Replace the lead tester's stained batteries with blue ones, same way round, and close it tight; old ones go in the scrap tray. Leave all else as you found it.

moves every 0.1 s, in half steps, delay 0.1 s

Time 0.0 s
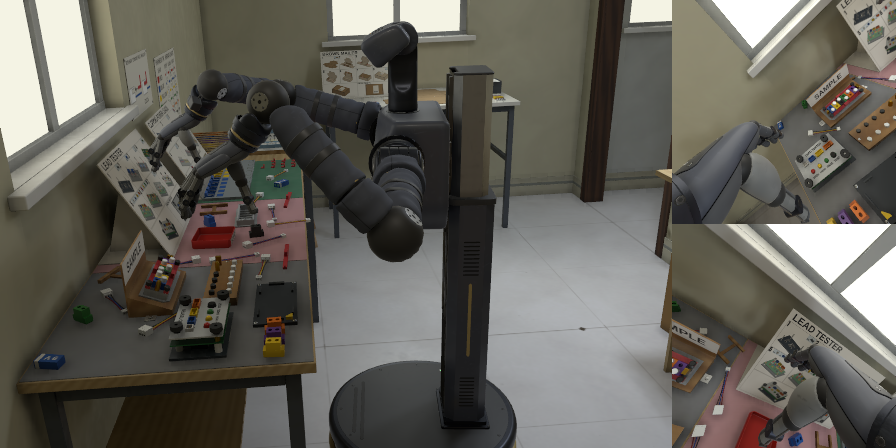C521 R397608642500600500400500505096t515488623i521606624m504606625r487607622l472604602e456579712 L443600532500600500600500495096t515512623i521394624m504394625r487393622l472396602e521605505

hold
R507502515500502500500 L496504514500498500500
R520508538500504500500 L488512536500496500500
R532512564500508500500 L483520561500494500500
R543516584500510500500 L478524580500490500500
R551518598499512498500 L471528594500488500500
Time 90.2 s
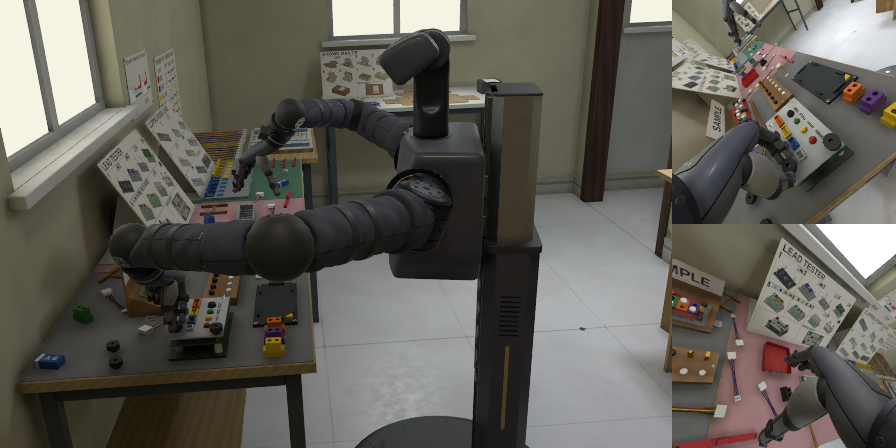C521 R444626644500600499408500540096t515488623i521606624m504606625r487607622l472604602e510592701 L418651521501600498503498400017t514470624i523438625m506439625r490457556l478458550e478589455

L502500499504448502500t501498500i500501500m500501500
L500500500501484502500t500501500i500499500m500499500
Lt500502500i499498500m500498500
L500500500498512501500t500503500i500497500m500497500
L502500499500550500500t500504500i500496500m500496500e476516515
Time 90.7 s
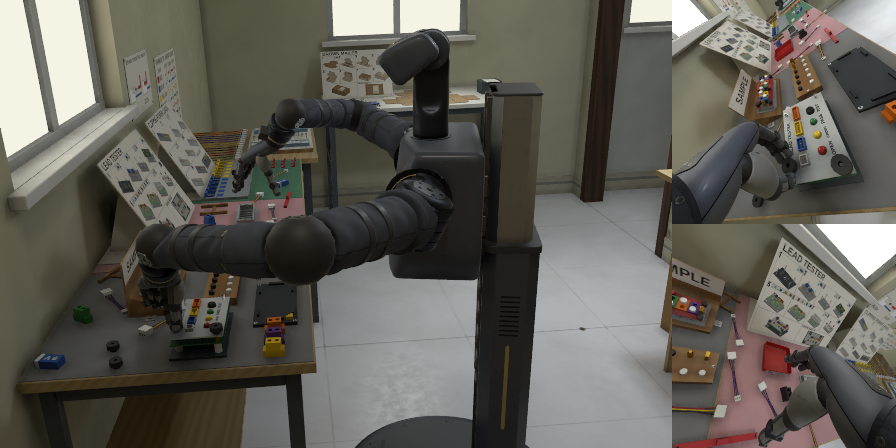C521 R444626644500600499408500540096t515488623i521606624m504606625r487607622l472604602e510592701 L418651521500600500534500406021t513472624i523436625m506437625r490457556l478458550e485588450

L499498498500588500500m500496500r500501502l500501501
L497498500500604500500t501502500
L498496501500610500500r500500503l500500502
L501496502500610500500t501500500r500500504l501501503
L501498502500610500500r500501503l501503504e435494582
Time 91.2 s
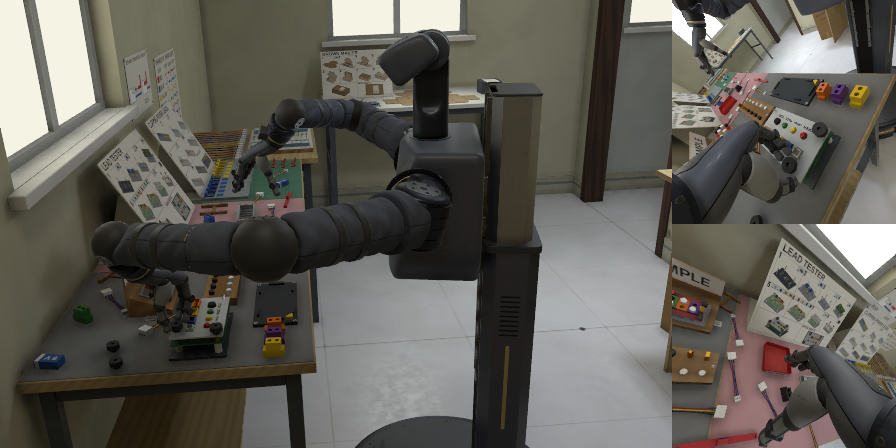C521 R444626644500600499408500540096t515488623i521606624m504606625r487607622l472604602e510592701 L418651520499600500451499413028t514475624i524432625m506432625r490458558l478459552e472591460

L500500500499610498500r500503504l501502505
L498498501497612500500m501499500r500502504l500500503
L500500500497612500500l500499503
L500500500497610500500r500500502l500500502e474480560
L500500500498610501500e482454556
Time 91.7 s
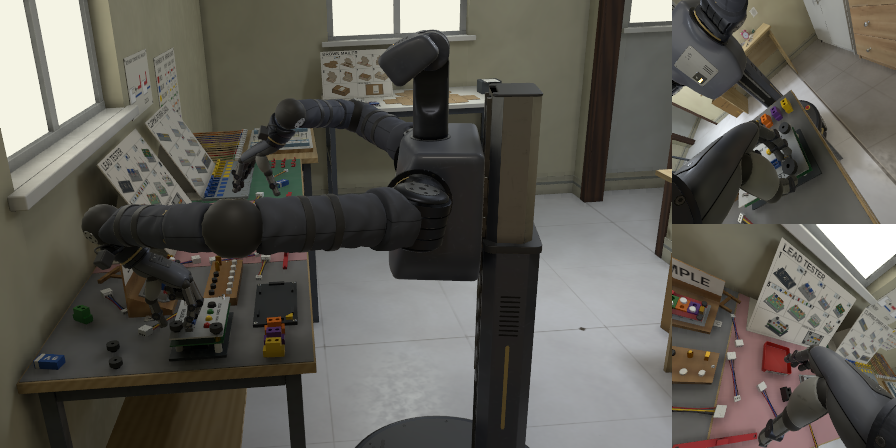C521 R444626644500600499408500540096t515488623i521606624m504606625r487607622l472604602e510593701 L418651521500600501401500489029t514475624i524432625m506431625r490461564l478461558e458591481

L500498500498610501500t501500500r500499501
L500498500497610500500r500499501l501500501
L499498498498610501500r500499501e505472503
L499500498498610501500
L502500499498610501500
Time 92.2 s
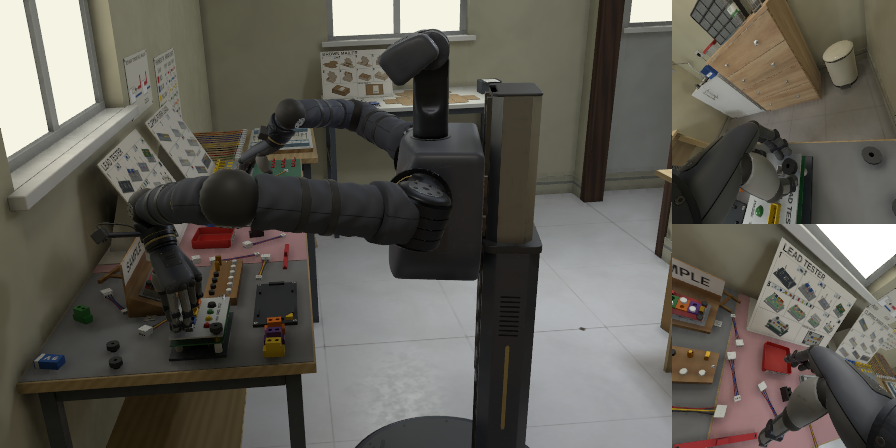C521 R444626644500600499408500540096t515488623i521606624m504606625r487607622l472604602e510592701 L418651521500600501449499586029t515475624i524432625m507431625r490460566l479461560e456582488

L502498499500610500500
L500498500500610500500e530478455
L500500500500608500500
L500500500500608500500
L502500499500608500500
